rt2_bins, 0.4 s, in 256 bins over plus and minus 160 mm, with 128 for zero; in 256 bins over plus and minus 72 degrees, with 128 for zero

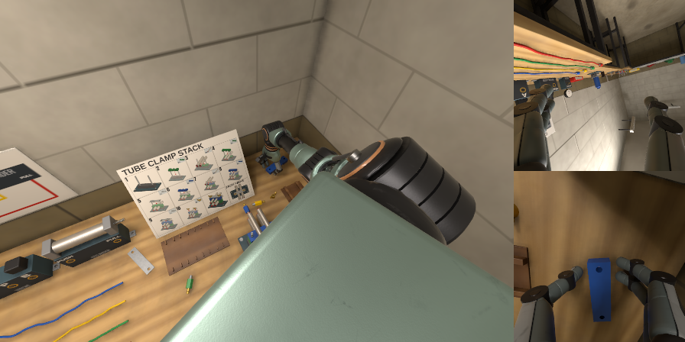R 460 -535 21, 0 0 -100, 100 -9 0, 47, tips 0 -32 145, 12 32 147, -12 31 147. L 303 501 134, 63 72 -29, -65 69 30, 126, tips 0 75 145, 12 -74 147, -12 -74 147. Base. Head -47 54. Camera 101 -54 824, 40 -43 -81, -73 -68 0

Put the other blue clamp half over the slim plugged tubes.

0 128 128 128 128 128 128 185 128 133 128 128 122 128 128 121 128 128 128 128 128 128 128 0 128 128 128 128 128 128 128 128 128 128 128 128 128 128
